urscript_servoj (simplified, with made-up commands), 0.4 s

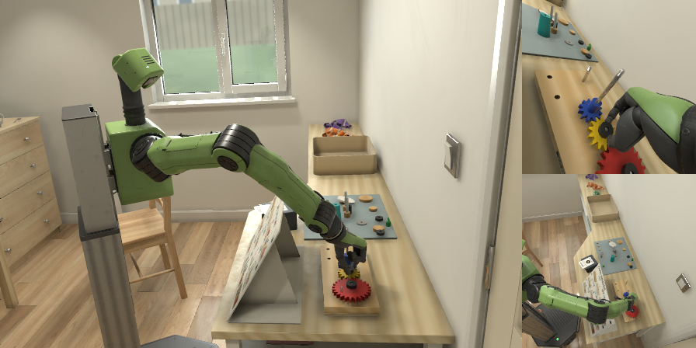R joints -50 118 87 8 114, 515 -481 66, 1 1 -100, 99 10 1, 6, tips 3 34 122, 18 66 125, 7 45 69, -10 42 62. Torso joints 620. Base. Camera -104 -1413 737, 35 88 -32, 92 -39 -6
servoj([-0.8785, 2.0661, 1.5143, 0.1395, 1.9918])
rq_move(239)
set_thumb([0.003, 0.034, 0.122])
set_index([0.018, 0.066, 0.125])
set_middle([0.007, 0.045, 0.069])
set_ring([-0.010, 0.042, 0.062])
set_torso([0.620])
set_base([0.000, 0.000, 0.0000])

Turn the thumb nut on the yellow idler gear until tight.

servoj([-0.8834, 2.0708, 1.5121, 0.1363, 2.0011])
rq_move(216)
set_thumb([0.017, 0.027, 0.124])
set_index([0.014, 0.071, 0.125])
set_ring([-0.010, 0.042, 0.061])
set_base([0.000, 0.000, -0.0002])
